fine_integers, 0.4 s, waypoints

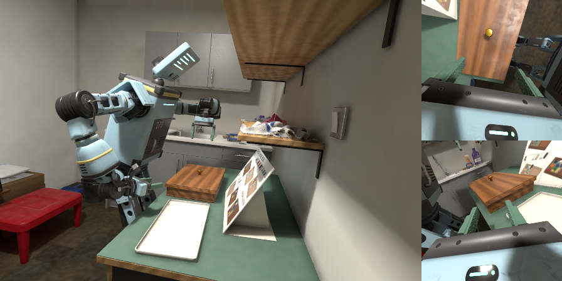R 219 -359 904, 39 91 -12, 92 -40 -6, 59. L 329 49 1065, 0 -23 -97, -100 0 0, 110. Base. Camera 607 -1270 1259, -17 97 -15, 98 18 9
21945,-35901,90368,-16219,-9987,-13808,5891,32943,4901,106480,21013,-20924,2478,11000,0,0,0

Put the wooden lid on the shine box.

done
